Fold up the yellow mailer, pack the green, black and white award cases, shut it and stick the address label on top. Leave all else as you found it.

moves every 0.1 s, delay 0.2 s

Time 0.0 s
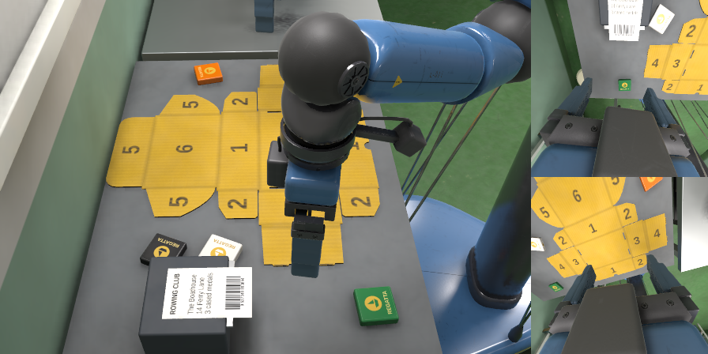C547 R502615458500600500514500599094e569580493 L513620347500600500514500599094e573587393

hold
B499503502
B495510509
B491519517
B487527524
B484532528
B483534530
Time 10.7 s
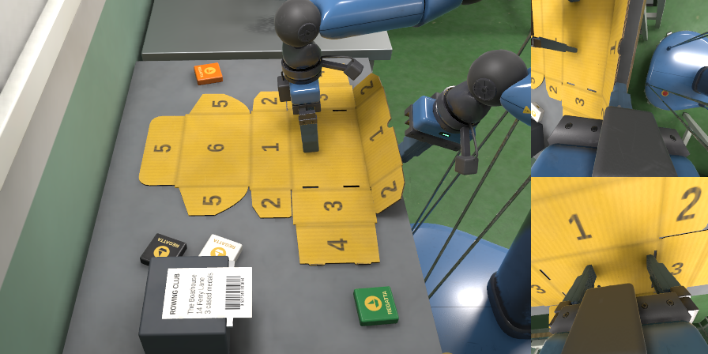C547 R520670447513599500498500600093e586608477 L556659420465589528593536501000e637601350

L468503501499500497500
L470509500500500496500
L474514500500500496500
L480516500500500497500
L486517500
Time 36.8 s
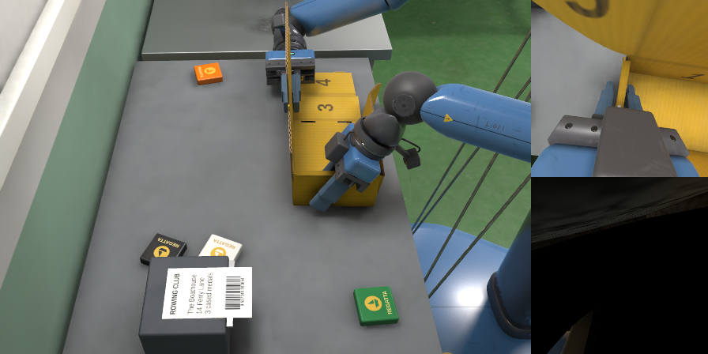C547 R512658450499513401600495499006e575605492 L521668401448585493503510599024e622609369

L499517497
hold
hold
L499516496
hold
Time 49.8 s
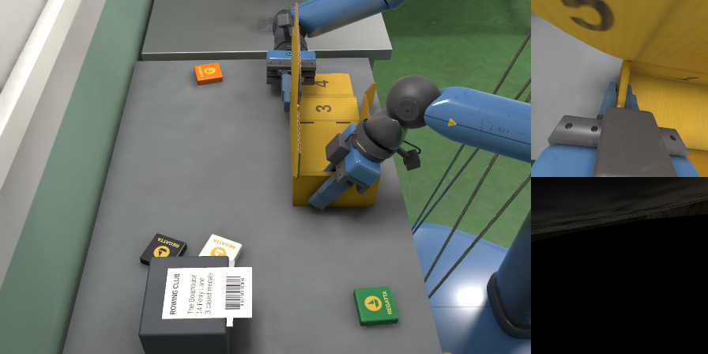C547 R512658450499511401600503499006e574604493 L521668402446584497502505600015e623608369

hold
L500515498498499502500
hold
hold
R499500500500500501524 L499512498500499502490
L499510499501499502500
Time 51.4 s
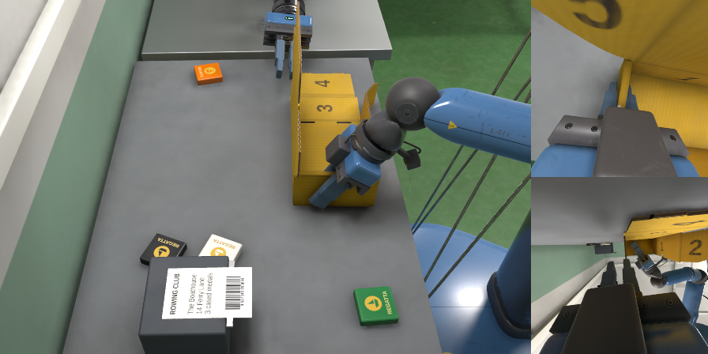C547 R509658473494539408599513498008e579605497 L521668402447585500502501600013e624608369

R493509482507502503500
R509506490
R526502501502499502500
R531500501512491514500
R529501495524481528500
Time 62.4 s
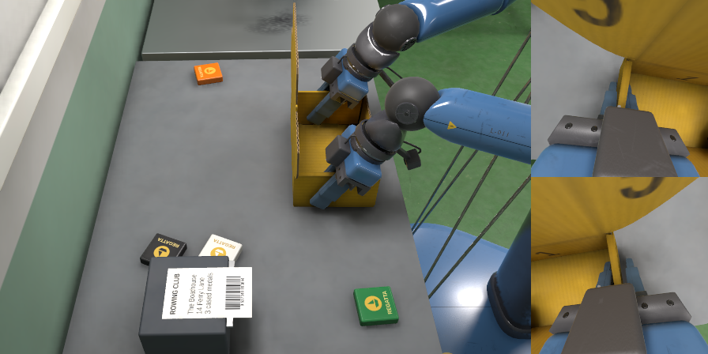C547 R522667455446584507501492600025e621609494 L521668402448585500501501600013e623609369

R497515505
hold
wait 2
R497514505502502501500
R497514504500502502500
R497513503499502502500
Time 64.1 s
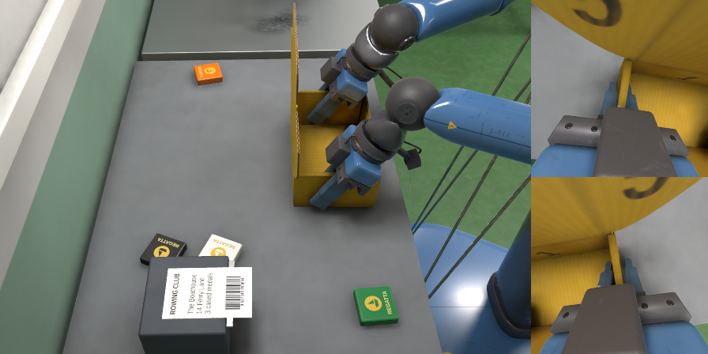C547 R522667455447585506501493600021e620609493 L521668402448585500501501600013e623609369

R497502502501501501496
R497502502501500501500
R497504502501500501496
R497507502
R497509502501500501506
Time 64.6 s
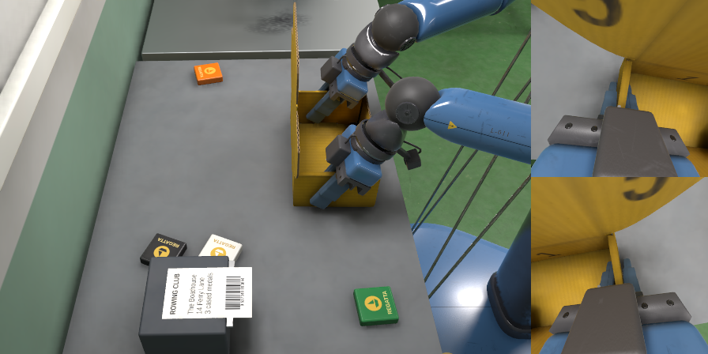C547 R522667455447584507502493600017e620609494 L521668402448585500501501600013e623608369

R498511502
R498514502
R498515502
R498515502
hold
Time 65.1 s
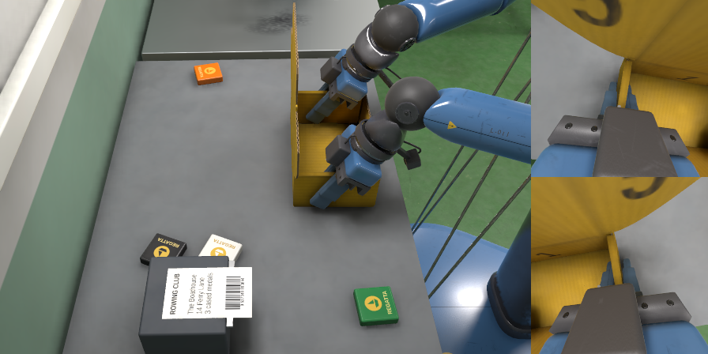C547 R522668455446584506502493600016e620609493 L521668402448585500501501600013e623608369

hold
R497508501499500502518 L497502500499500503521
R496502499496499502500 L497501500
R495500499496499502500 L497500500500500503500
R497496499498499502500 L498496500501500502500
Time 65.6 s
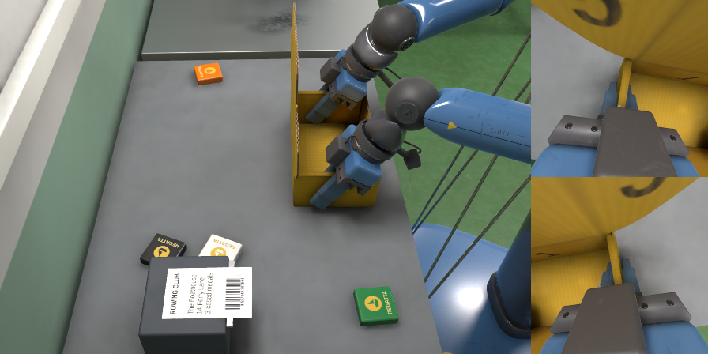C547 R522668455447585505502495600015e620609493 L521668402448585500501501600013e623609369

R504487500499499496500 L504485500501500497500
R511473501499500491500 L512474499500500492500
R516461501500500490500 L516462499499500490500
R516456502500498491516 L518458494500499490540
R505467508495489493500 L517473472502498491540
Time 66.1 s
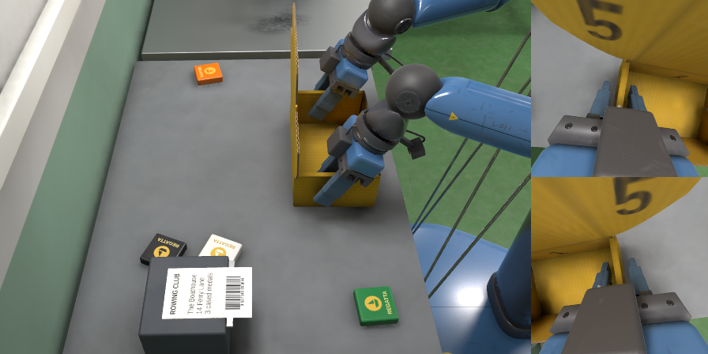C547 R524661455453588500501500600034e621609493 L523662402453588501501500600034e624608369

R493480516490479496500 L515493448503497491536
R487485519489474501500 L514506439501496491500
R485485518489473505500 L514513438499496491500
R486485518490472509500 L516518438498497491500
R486485518491470513500 L515519441498497492500
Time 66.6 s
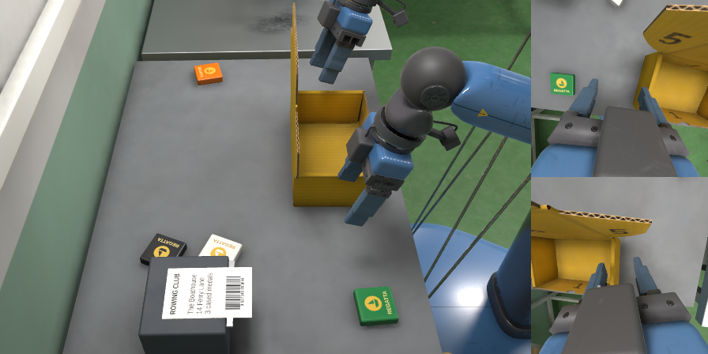C547 R524645461464591479474512596050e622609488 L532651383469595502497497600079e629608375

R486484518492469517500 L513517450499497494500
R486484517492469520500 L511514461499498495500
R489486515494474520500 L506508478
R491489512496480518500
R496494506498489511500
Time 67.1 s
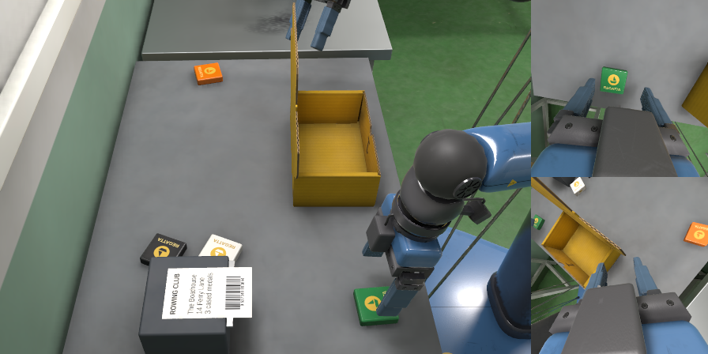C547 R517637471465574443423512563050e612610483 L540660355482598499492499600084e625608384

hold
R501500499
hold
hold
hold
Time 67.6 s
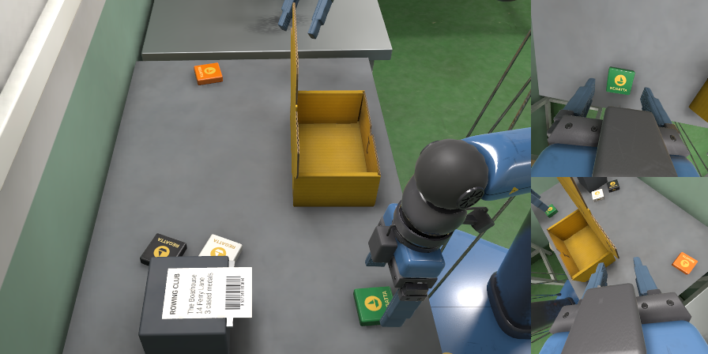C547 R514633474464566433412500547050e608610484 L540660353483598499492500600084e624608384

hold
R499501500
hold
R500500500
hold
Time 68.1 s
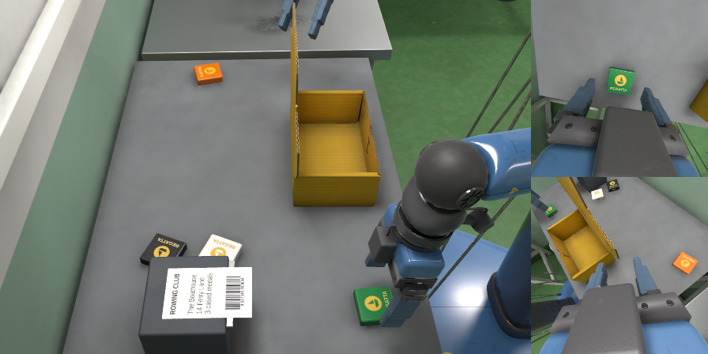C547 R514634474464566434412500547050e608610484 L540661353483598498492500600084e624608384

hold
L494516500500499500490
L489529500500499500464
L491524499
L496513499
L499505500
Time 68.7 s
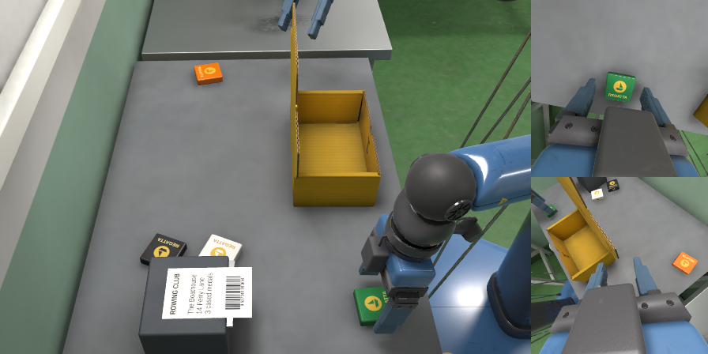C547 R514634474464566434412500547050e608610484 L538667353483599498491500600074e622609383

hold
hold
hold
hold
L500501500
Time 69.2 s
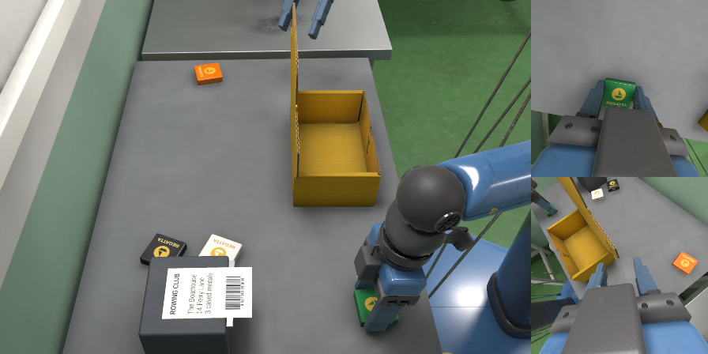C547 R514634474464566434412500547050e608610484 L537670353483599499491500600053e621609382

L500491500
L500479503
L498472522500501498500
L497473541501503497500
L495475550501504497500
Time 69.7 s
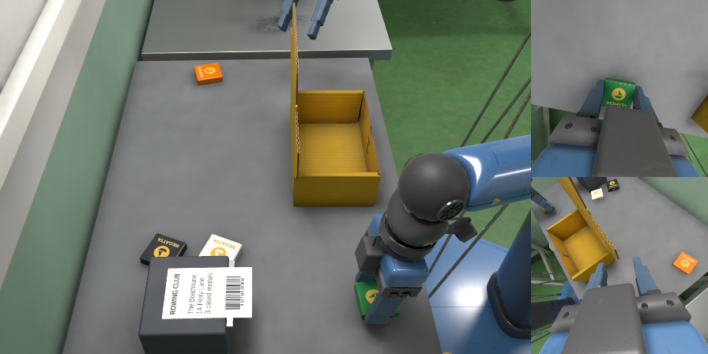C547 R514634474464566434412500547050e608610484 L537664354483599498491500600053e622609382

L494476552500504497500
L492479552500503498500
L491483553501503500500
L490487554501503501500
L489490555501502501500
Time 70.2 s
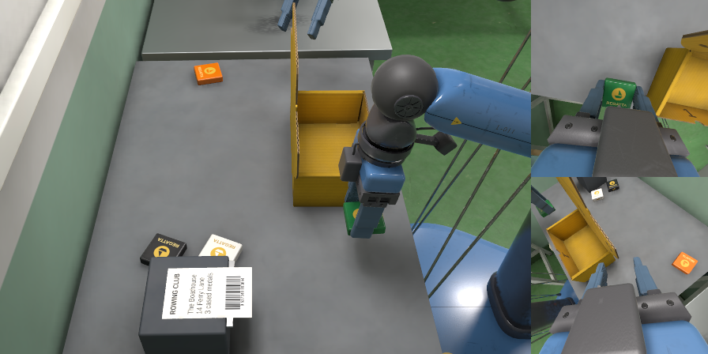C547 R514634474464566434412500547050e608610484 L533651382488599498497501600053e619609376

L488494556501502502500
L488497554501501502500
L489499546501501502500
L491500535501501502500
L495500520
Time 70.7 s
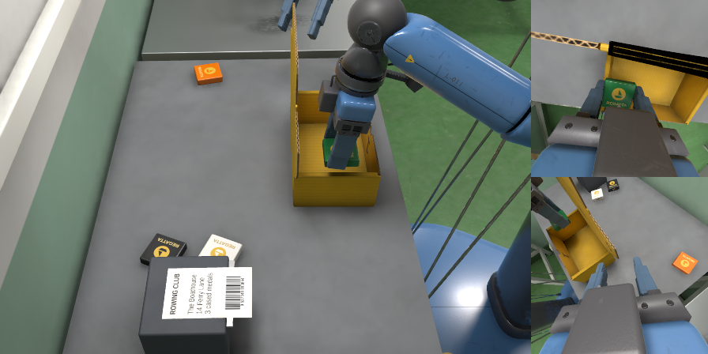C547 R514634474464566434412500547050e608610484 L527648411484599499500501600053e606610377

hold
hold
hold
L499519500
L499538500
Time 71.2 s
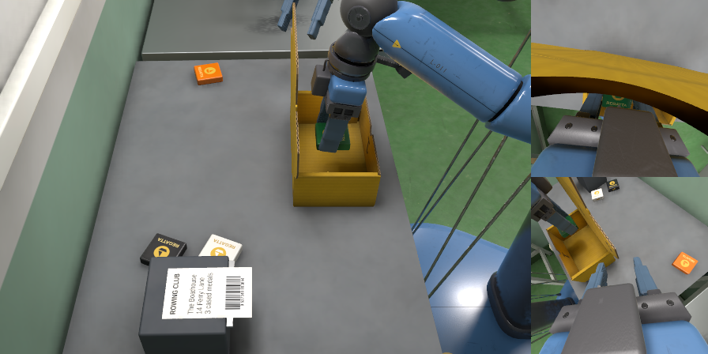C547 R514634474464566434412500547050e608610484 L525648418483599500501500600053e602610380

L500544499
L500542499
L501530500
L501515500500500501510
L501504500500500500508
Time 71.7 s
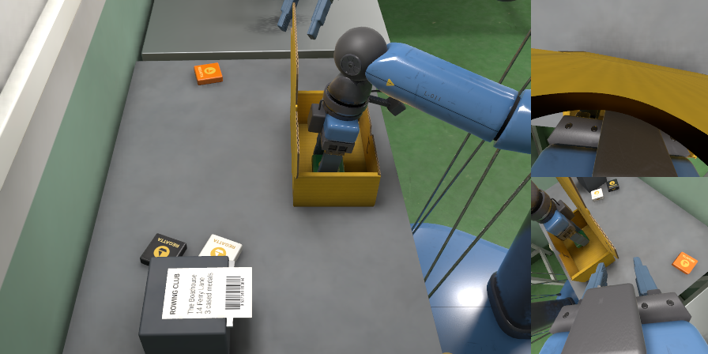C547 R514634474464566434412500547050e608610484 L525668418483599500501500600053e604610379

hold
L500502500500500500500
hold
L500500500
L501497500
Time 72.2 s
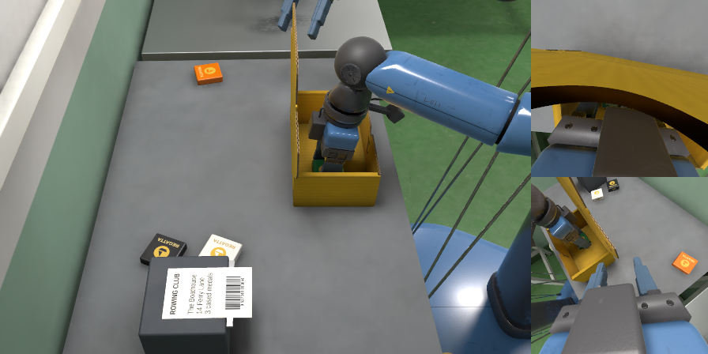C547 R514634474464566434412500547050e608610484 L525670418483598500501500600061e604610379

L501480500
L500462500
L499452500
L499451495500499500508
L498468472499497500500
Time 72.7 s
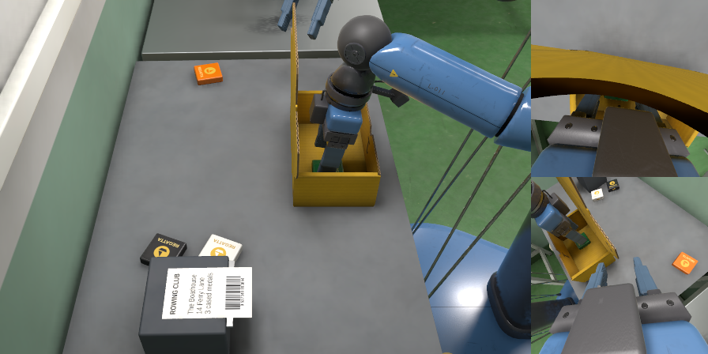C547 R514634474464566434412500547050e608610484 L525659418482598500501500600061e604610378

L497487447499494500500
L496495436499491500500
L494496434499490501500
L489496436499487502500
L482496439499484503500
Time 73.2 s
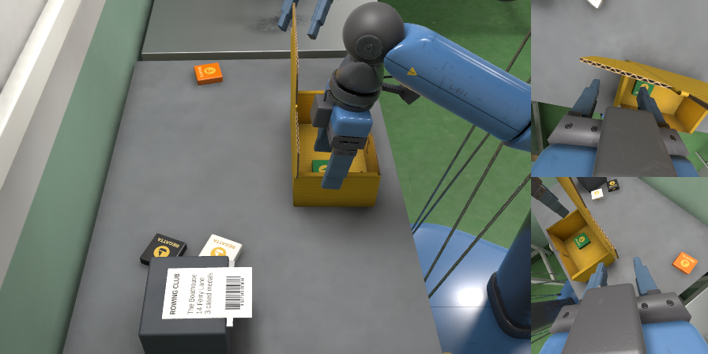C547 R514634474464566434412500547050e608610484 L523646396482598498491501600069e607610377

L468497451499480503500
L453499465500476502500
L442502481500474499500
L437506496499472498500
L437510507497471499500
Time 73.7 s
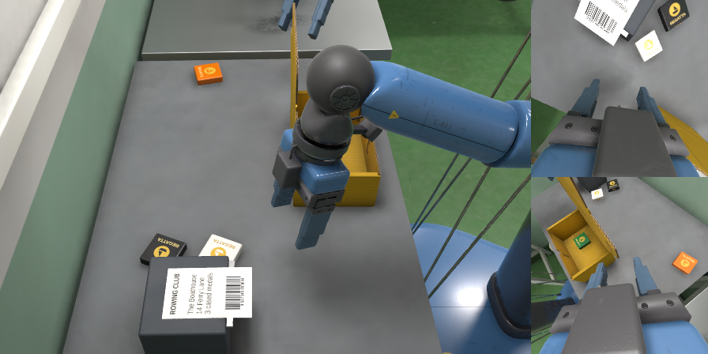C547 R514634474464566434412500547050e608610484 L506645369481598491455499590069e598610377

L441514513496472500500
L449517514496475501500
L456519513496479503500
L461520512497482505500
L465520512497486505500
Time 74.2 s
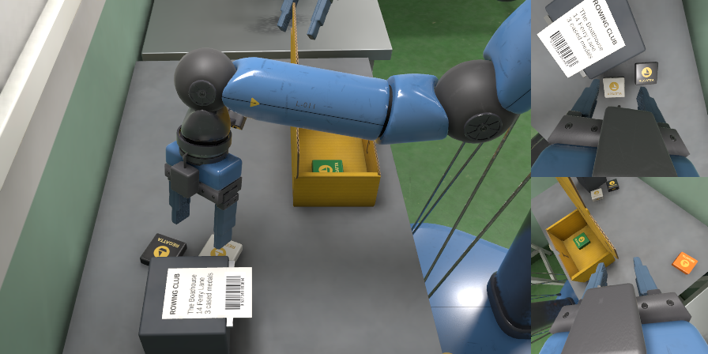C547 R514634474464566434412500547050e608610484 L475653373490597478418505556069e563599380

L473516509498491505500
L486508505
L496502502500499502500
hold
hold
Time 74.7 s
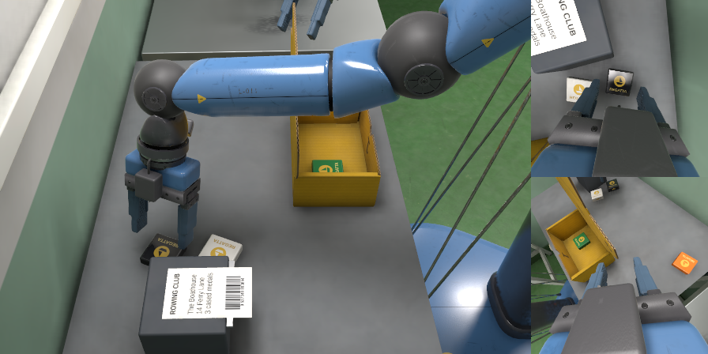C547 R514634474464566434412500547050e608610484 L461661378489596473408501540069e545586384

hold
L498515496500499500500
L496528493500498500479
L497524493
L498513496
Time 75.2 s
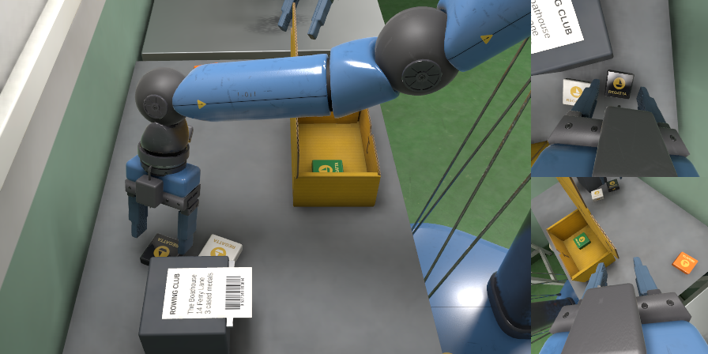C547 R514634474464566434412500547050e608610484 L461665376489595472408500539069e544584384

L500505499
hold
hold
hold
hold
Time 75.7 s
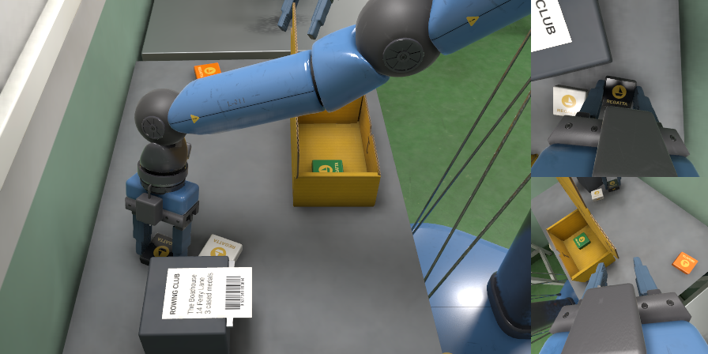C547 R514634474464566434412500547050e608610484 L460670375489595472408500538053e538578384

L500499500
L500490500
L501478500
L512476500501503497500
L523478500502507495500
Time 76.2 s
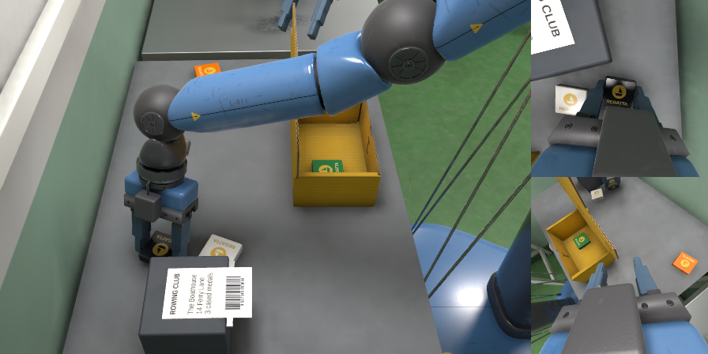C547 R514634474464566434412500547050e608610484 L460667375489595473408500538053e540580384

L529480500502508494500
L534479499503510495500
L538477498504514496500
L543476497504516497500
L548476494503518499500
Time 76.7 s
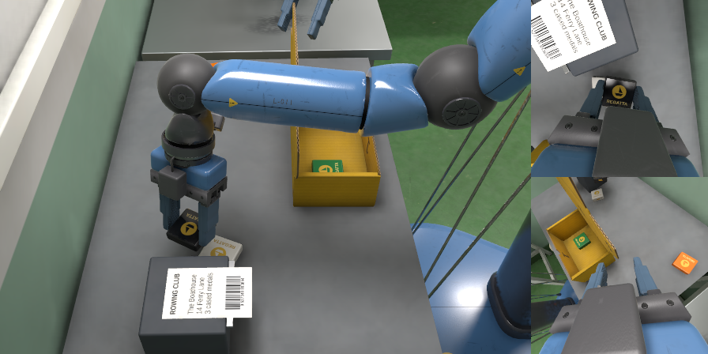C547 R514634474464566434412500547050e608610484 L474655375492597479415504552053e556595381

L553479492502520501500
L556483493500520502500
L557487499499519502500
L556491510497520501500
L550495523497522501500
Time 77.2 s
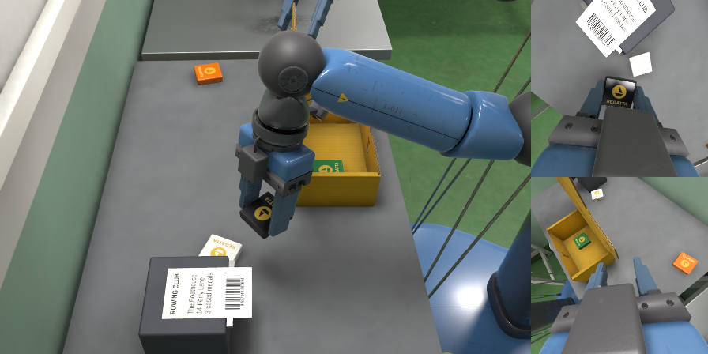C547 R514634474464566434412500547050e608610484 L503643372484598486439501579053e585608378

L538500539498522501500
L525504552499521500500
L514506558499518500500
L506506560500516501500
L502507561501514501500
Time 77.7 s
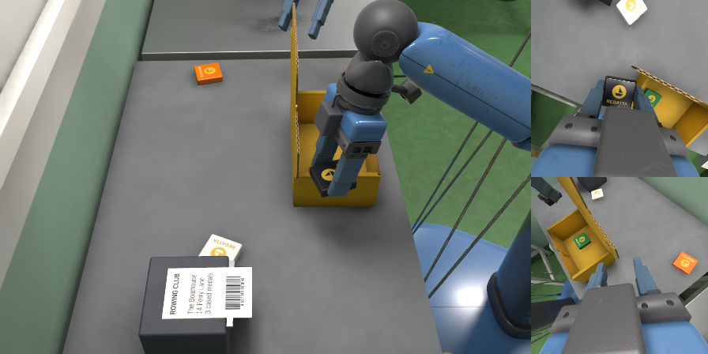C547 R514634474464566434412500547050e608610484 L524642392477597490474504596053e609610376

L501508562502511501500
L499508562503510502500
L499507559503508502500
L499506550502506502500
L499504537502504502500
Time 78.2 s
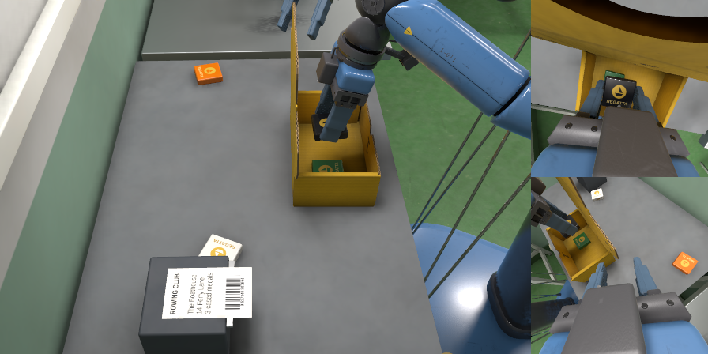C547 R514634474464566434412500547050e608610484 L525646425473596497496502600053e603610380

L500502519
L500501505501501500500
hold
hold
L500519500
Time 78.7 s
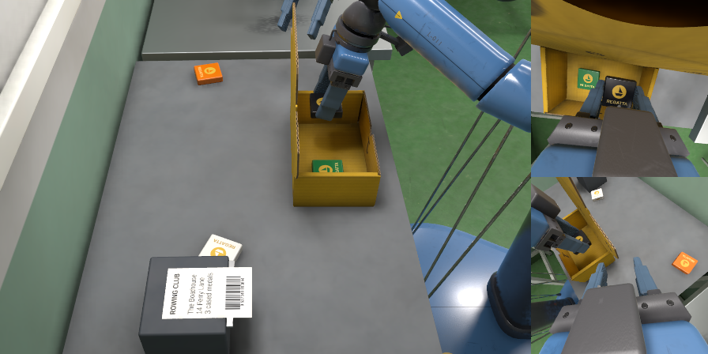C547 R514634474464566434412500547050e608610484 L525647438471596500501500600053e599610385

L500538501
L500545500
L500542500
L501529499
L501515499500500500510
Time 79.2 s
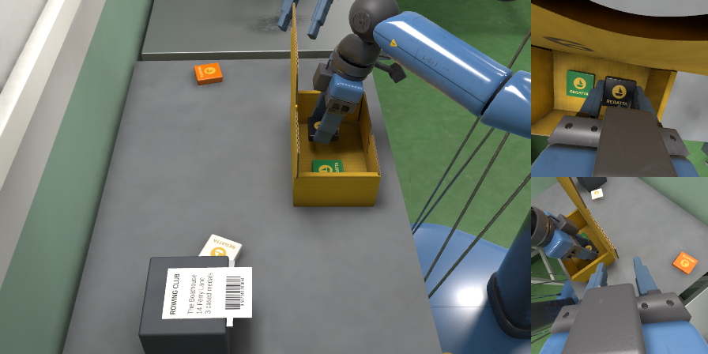C547 R514634474464566434412500547050e608610484 L524663438471596500501500600053e600610384

L500505500500500500508
hold
hold
L500501500
hold
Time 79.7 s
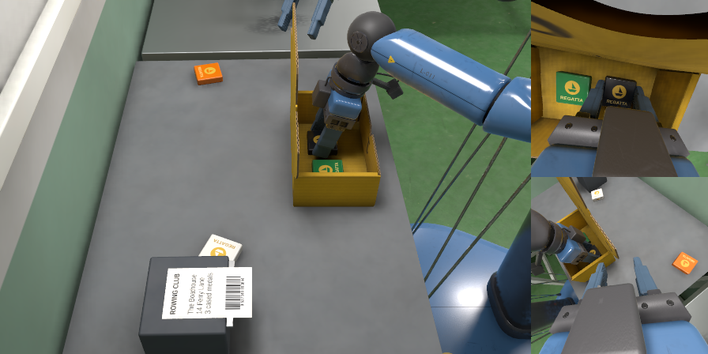C547 R514634474464566434412500547050e608610484 L524669438471596500501500600057e600610383

L500497500
L500480500
L500462500
L501452500
L500451496500500500508
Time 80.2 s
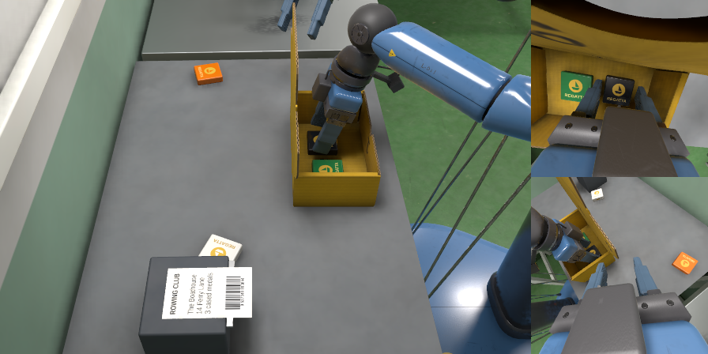C547 R514634474464566434412500547050e608610484 L524664438471596500501500600061e600610383

L500469473499498498500
L500489448499497495500
L500498437500495494500
L500499436500493495500
L501499436501490495500
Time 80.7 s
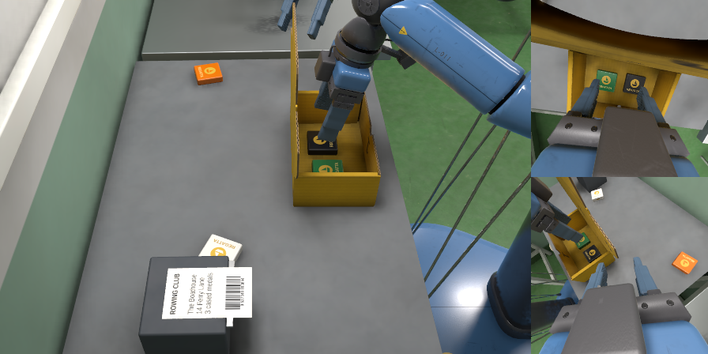C547 R514634474464566434412500547050e608610484 L525647422475597499498500600069e602610380

L500499437502486495500
L497499438503481495500
L492499439504477494500
L479500446505472493500
L464502456505468493500
